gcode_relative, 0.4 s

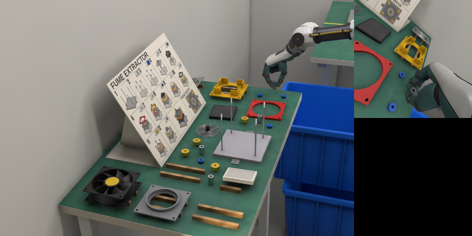R 366 -673 48, 0 0 -100, 97 -26 0, 7, tips 16 35 124, 24 57 126, 6 58 125, -10 42 56, -22 41 51. Base. Camera 483 1024 893, 13 -85 -50, -99 -12 -6

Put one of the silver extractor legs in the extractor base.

G91 G1 X9.8 Y18.7 Z9.6 A0.1 B0.0 C2.0 S0.0
